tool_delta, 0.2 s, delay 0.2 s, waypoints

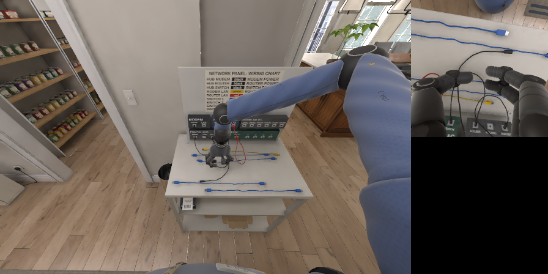R 77 668 495, 1 100 6, -100 1 -7, 22, tips 0 -24 158, 15 21 160, -15 21 160. Base. Head 0 42. Camera 812, 0 67 74, 100 0 0

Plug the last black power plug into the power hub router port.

R502535490498500465501t500501500i500501500m500501501 B500500500 E501500
